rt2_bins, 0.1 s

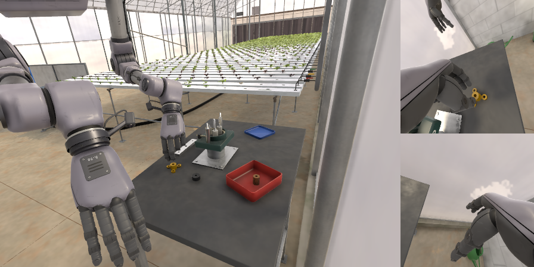R 623 -6 134, 0 0 -100, 100 0 0, 96, tips 15 -12 123, 26 105 124, 5 106 125, -16 106 122, -40 102 103. L 329 214 58, 0 0 -100, -85 53 0, 27, tips 15 -26 124, 22 -68 125, 5 -68 125, -11 -40 66, -27 -38 59. Camera 928 -34 412, -77 48 -41, 56 83 -8

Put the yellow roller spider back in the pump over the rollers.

0 128 128 128 128 128 128 0 128 128 128 128 128 128 128 128 128 128 128 128 128 128 128 128 128 124 128 128 130 177 128 129 128 128 126 128 128 126 128 128 128 128 128 128 128
